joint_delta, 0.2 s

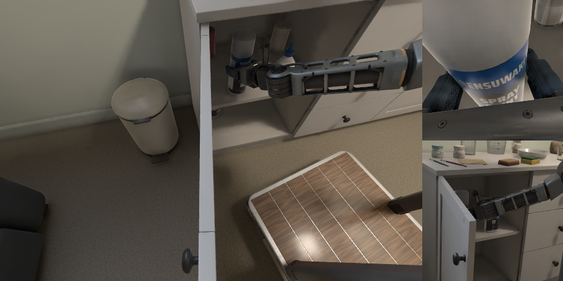R joints -75 -13 26 77 -74 -42 -80, 729 166 100, 91 0 -41, 0 -100 0, 76. Torso joints 309. Camera 241 504 554, 47 -22 -85, -43 -90 -1

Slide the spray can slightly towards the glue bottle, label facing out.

R500503502494496503503518
